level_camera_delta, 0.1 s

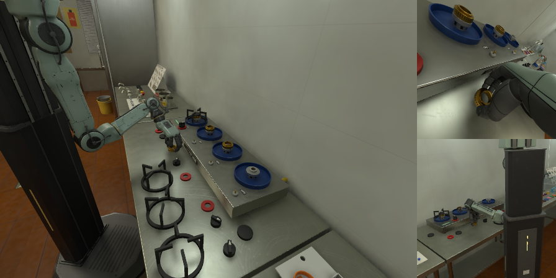R -182 573 926, 0 100 0, 82 0 -57, 44, tips 20 23 149, 31 86 150, 8 86 150, -13 49 72. Base. Camera 603, 2 48 88, 100 -4 0

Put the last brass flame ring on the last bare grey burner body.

R510463493500500500485t502531492i498484496m500484495r500501498 B500500500
